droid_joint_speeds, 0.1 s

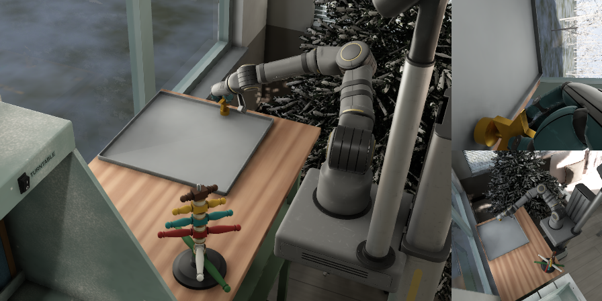R joints -96 -64 -112 101 60 -38 -153, 520 -323 60, 4 -58 -81, 100 7 0, 5, tips 14 30 104, 19 50 104, 3 46 105. Torso joints 570. Base. Camera -125 1257 1149, 30 -74 -60, -92 -39 2

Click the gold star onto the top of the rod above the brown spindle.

[0.26, 0.47, 0.37, 0.38, 0.51, -0.04, -0.18, 1.00, 0.000, 0.000, 0.000, 0.000, 0.000, 0.000, 0.000, 0.000, 0.000, 0.000, 0.000, 0.000, 0.00]
